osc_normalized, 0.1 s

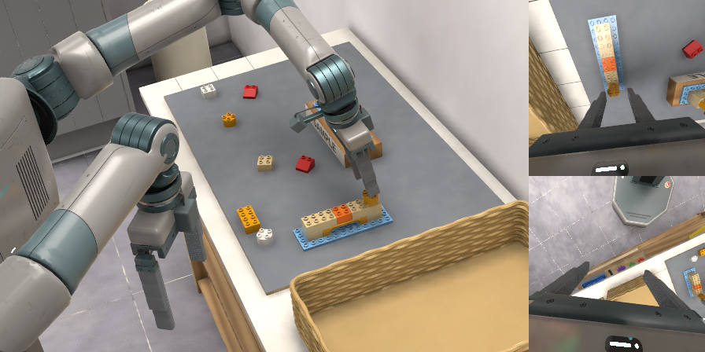R 494 -169 1038, 0 0 -100, 0 100 0, 128. L 660 343 842, 17 12 -98, -56 83 0, 50. Base. Camera 967 -985 1931, -29 74 -61, 96 27 -13

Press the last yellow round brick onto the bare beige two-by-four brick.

[0.000, 0.000, 0.000, 0.000, 0.000, 0.000, -1.00, -0.117, 0.085, 0.016, -0.012, 0.007, 0.039, 0.21, 0.000, 0.000, 0.000]
